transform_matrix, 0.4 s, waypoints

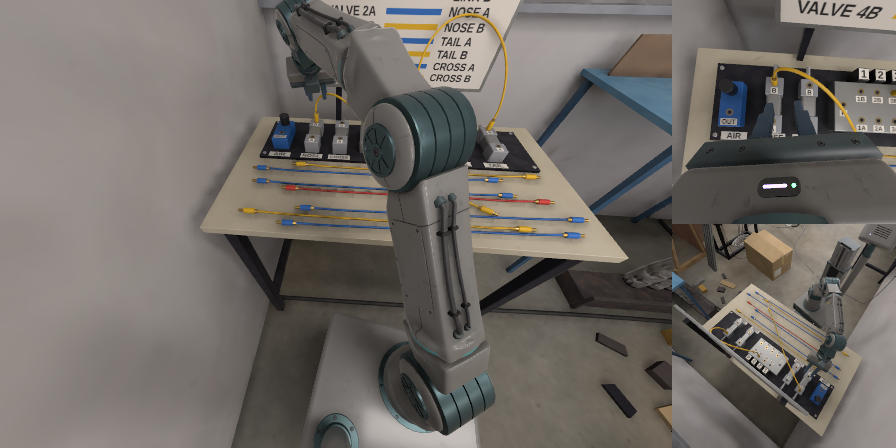R 636 379 174, 58 8 -81, 26 -96 9, 28. Base. Camera -4 168 454, 59 14 -79, 24 -97 0
matrix: 0.768 0.265 0.583 0.636 0.268 -0.960 0.082 0.379 0.582 0.093 -0.808 0.174; gripper: 0.028
base: 0.000 0.000 0.000

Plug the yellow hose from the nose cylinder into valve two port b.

matrix: 0.827 0.412 0.384 0.598 0.445 -0.896 0.003 0.305 0.345 0.168 -0.923 0.202; gripper: 0.026
